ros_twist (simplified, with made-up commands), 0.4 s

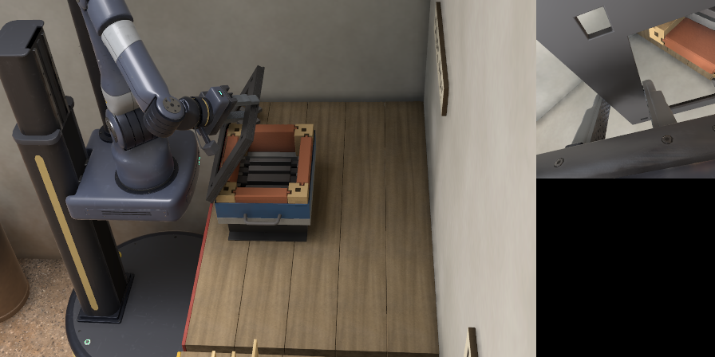R 358 -71 326, 65 63 -42, -53 -2 -85, 41. Base. Camera 641 -1453 1465, -13 71 -69, 99 11 -8

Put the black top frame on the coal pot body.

twist: {linear: {x: 0.109, y: 0.002, z: -0.083}, angular: {x: 0.01, y: 0.65, z: -0.02}}
gripper: {position: 0.000}
cmd_vel: {linear: {x: 0.000, y: 0.000}, angular: {z: 0.000}}
